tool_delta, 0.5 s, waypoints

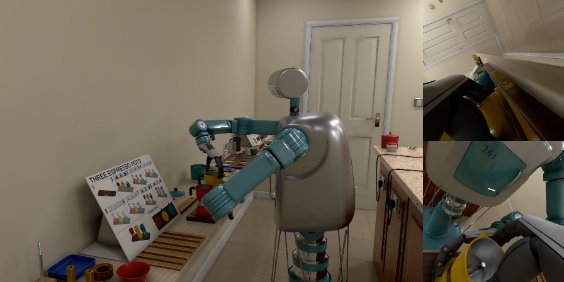R 10 387 1522, 0 100 0, 57 -1 -82, 86, tips 15 -3 125, 24 96 126, 7 99 125. L 14 507 1515, -76 34 56, -59 0 -81, 76, tips 15 -3 125, 23 -97 127, 5 -92 125. Base. Camera 551, 0 16 99, 100 0 0

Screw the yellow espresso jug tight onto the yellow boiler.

R500499511501500500476t501543497i498479501m500479499 L501499501500500501485t502458493i500512502m501523496 B500500500
